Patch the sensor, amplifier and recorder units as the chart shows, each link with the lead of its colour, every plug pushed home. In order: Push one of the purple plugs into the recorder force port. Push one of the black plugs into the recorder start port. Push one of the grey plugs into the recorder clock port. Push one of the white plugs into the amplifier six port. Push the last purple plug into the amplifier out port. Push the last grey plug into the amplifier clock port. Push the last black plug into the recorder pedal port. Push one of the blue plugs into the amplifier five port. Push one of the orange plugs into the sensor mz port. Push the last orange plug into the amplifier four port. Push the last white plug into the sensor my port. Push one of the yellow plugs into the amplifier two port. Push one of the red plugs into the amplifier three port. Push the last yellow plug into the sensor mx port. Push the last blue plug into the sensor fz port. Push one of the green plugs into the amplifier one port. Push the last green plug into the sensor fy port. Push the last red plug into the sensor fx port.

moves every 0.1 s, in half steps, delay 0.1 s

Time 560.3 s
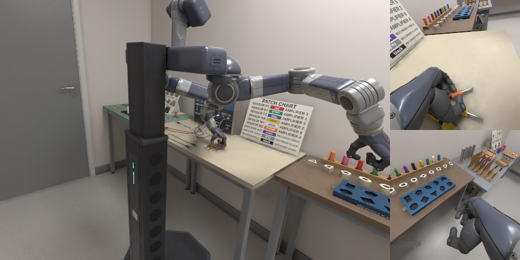C518 R626564387502590544590518460011t517529606i518565608m506543574r490540566l479539559e598511448 L542626544488592462404499526002t525468607i519445609m506457574r490460566l478461559e527542510

Lt496478486i505520483l501500497
Lm500500497r500500497l501500497
Lt495476485i505522483m500500497r500500497
Lm500500497r500500497l500500498
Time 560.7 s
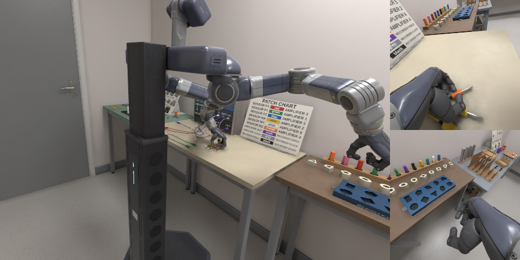C518 R626564387502590544590518460011t517529606i518565608m506543574r490540566l479539559e598511448 L542626544489592462404499526002t525468607i519445609m506456570r490460562l479461556e527542510

Lm500500497r500500497l500500498
hold
Lm500500497r500499497l500499498
L496512502t498482489i504518488r500500498
L496504502t498493497i501507497m500500501r500500501l501500500
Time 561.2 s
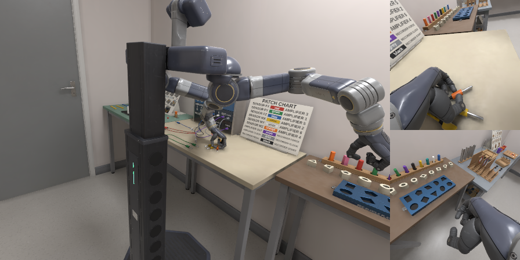C518 R626564387502590544590518460011t517529606i518565608m506543574r490540566l479539559e598511448 L542626544489592462404499526002t525468608i519445609m507456566r490460558l479460553e527542510

L498496500500498498500t500501500i500499500l500501501
L500496500500490498500t500502500i500498500
L504498498500482498500t500504500i499496500
L508498498500478498500t500505501i499495500
